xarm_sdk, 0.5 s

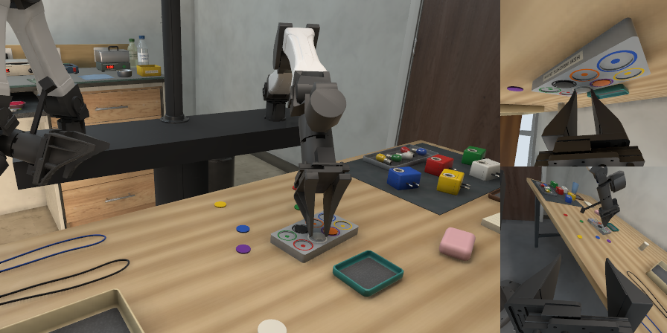R 293 -280 915, 54 80 -26, 84 -48 26, 75. L 636 12 829, 63 -31 -71, 44 90 0, 24. Camera 1075 -390 1168, -80 48 -36, 50 87 4
right.set_servo_cartesian([292.6, -280.3, 915.4, 134.2, -68.4, 104.1])
right.set_gripper_position(850)
left.set_servo_cartesian([636.3, 12.0, 829.3, 180.0, 44.4, 154.1])
left.set_gripper_position(271)

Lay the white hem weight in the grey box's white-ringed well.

right.set_servo_cartesian([292.5, -280.5, 915.4, 134.2, -68.4, 104.1])
left.set_servo_cartesian([635.4, 12.1, 830.5, 179.9, 44.0, 154.1])
left.set_gripper_position(249)
